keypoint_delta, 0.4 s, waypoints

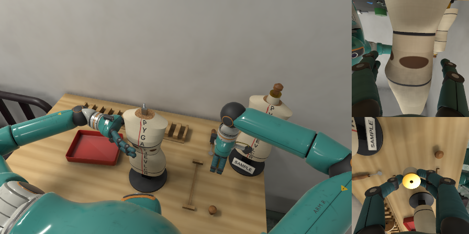R 179 689 479, -1 100 0, -35 0 -94, 28, tips 0 -23 145, 12 21 147, -12 23 147. L -82 592 514, 94 -1 -34, 34 -1 94, 126, tips 0 75 145, 12 -74 147, -12 -74 147. Base. Camera 834, 3 70 71, 100 -5 0

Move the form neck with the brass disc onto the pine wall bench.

R503578489495500486505500514t500509497i500493498m500492498 L500500500
